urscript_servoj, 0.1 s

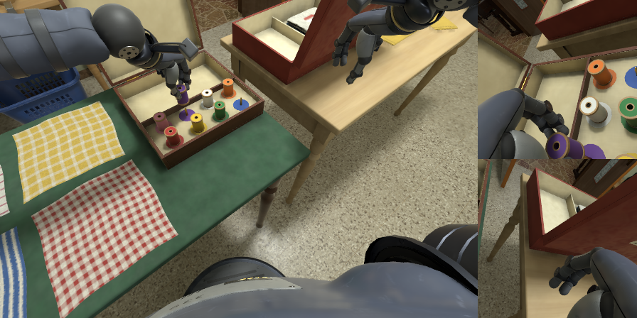R joints 108 78 -89 126 -106 81 -126, 470 -320 1013, 0 0 -100, 100 -9 0, 44, tips 15 17 124, 24 76 125, 6 76 125, -10 40 66, -22 39 60. L joints 102 30 -103 100 69 -57 56, 581 38 926, 0 0 -100, -91 41 0, 23, tips 15 -28 124, 24 -65 125, 6 -67 125, -10 -43 56, -22 -42 51. Torso joints 607. Base. Head -12 58. Camera 118 -14 1304, 52 -11 -85, -21 -98 0
servoj([1.8877, 1.3558, -1.5560, 2.1955, -1.8415, 1.4082, -2.2039]) # right
rq_move(139) # right
set_thumb([0.015, 0.017, 0.124]) # right
set_index([0.024, 0.076, 0.125]) # right
set_middle([0.006, 0.076, 0.125]) # right
set_ring([-0.010, 0.040, 0.066]) # right
set_little([-0.022, 0.039, 0.060]) # right
servoj([1.7846, 0.5214, -1.8036, 1.7502, 1.2020, -0.9927, 0.9726]) # left
rq_move(194) # left
set_thumb([0.015, -0.028, 0.124]) # left
set_index([0.024, -0.065, 0.125]) # left
set_middle([0.006, -0.067, 0.125]) # left
set_ring([-0.010, -0.043, 0.056]) # left
set_little([-0.022, -0.042, 0.051]) # left
set_torso([0.607])
set_base([0.000, 0.000, 0.0000])
set_head([-0.2087, 1.0120])

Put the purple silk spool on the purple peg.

set_thumb([0.015, 0.018, 0.124]) # right
set_index([0.024, 0.075, 0.125]) # right
set_little([-0.021, 0.039, 0.059]) # right
servoj([1.7801, 0.5225, -1.8053, 1.7541, 1.1945, -0.9914, 0.9788]) # left
rq_move(234) # left
set_thumb([0.015, -0.041, 0.121]) # left
set_index([0.023, -0.060, 0.124]) # left
set_middle([0.006, -0.060, 0.123]) # left
set_little([-0.021, -0.042, 0.051]) # left
set_base([0.000, 0.000, 0.0001])
set_head([-0.2072, 1.0114])
